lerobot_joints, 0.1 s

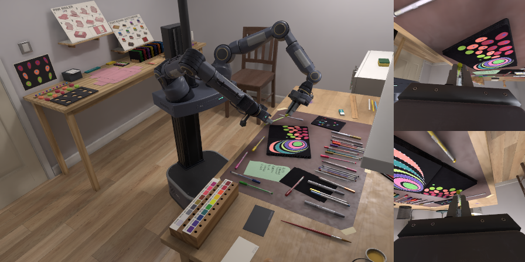R joints -2 68 19 89 24 17 81, 503 116 88, 7 71 -70, -99 10 0, 7. L joints 32 57 10 73 14 66 52, 515 257 87, -7 -71 -70, 100 -10 0, 10. Torso joints 539. Base. Camera 1362 -859 820, -73 45 -51, 57 81 -10
{"right_j1.pos": -2.2, "right_j2.pos": 67.6, "right_j3.pos": 18.8, "right_j4.pos": 89.4, "right_j5.pos": 23.6, "right_j6.pos": 17.1, "right_j7.pos": 81.2, "right_grip.pos": 6, "left_j1.pos": 31.8, "left_j2.pos": 57.3, "left_j3.pos": 9.7, "left_j4.pos": 73.0, "left_j5.pos": 13.8, "left_j6.pos": 65.6, "left_j7.pos": 52.2, "left_grip.pos": 9, "t1.pos": 538.6, "forward.pos": 0.0, "left.pos": 0.0, "turn_left.pos": 0.0}

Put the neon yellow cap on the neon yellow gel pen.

{"right_j1.pos": -3.4, "right_j2.pos": 68.0, "right_j3.pos": 18.5, "right_j4.pos": 88.5, "right_j5.pos": 23.7, "right_j6.pos": 17.6, "right_j7.pos": 81.7, "right_grip.pos": 0, "left_j1.pos": 31.8, "left_j2.pos": 57.3, "left_j3.pos": 9.7, "left_j4.pos": 73.0, "left_j5.pos": 13.8, "left_j6.pos": 65.6, "left_j7.pos": 52.2, "left_grip.pos": 0, "t1.pos": 538.6, "forward.pos": 0.0, "left.pos": 0.0, "turn_left.pos": 0.0}
